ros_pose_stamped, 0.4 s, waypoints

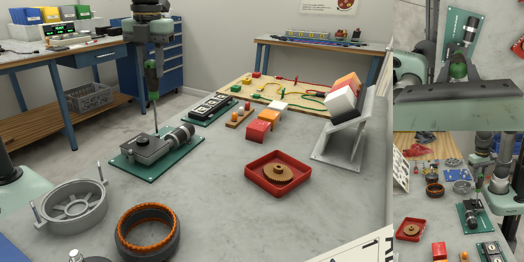R 329 420 231, 0 0 -100, 94 33 0, 31. Base. Camera 784 -44 415, -50 72 -48, 82 57 0
pose: {position: {x: 0.3294, y: 0.4204, z: 0.2306}, orientation: {x: 0.579, y: 0.815, z: 0.001, w: 0.000}}
gripper: {position: 0.0310}
base: {forward: 0.0000, left: 0.0000, turn_left: 0.000}

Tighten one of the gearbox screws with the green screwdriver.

pose: {position: {x: 0.3286, y: 0.4186, z: 0.2301}, orientation: {x: 0.158, y: 0.987, z: 0.001, w: 0.000}}
gripper: {position: 0.0217}
base: {forward: 0.0000, left: 0.0002, turn_left: 0.000}
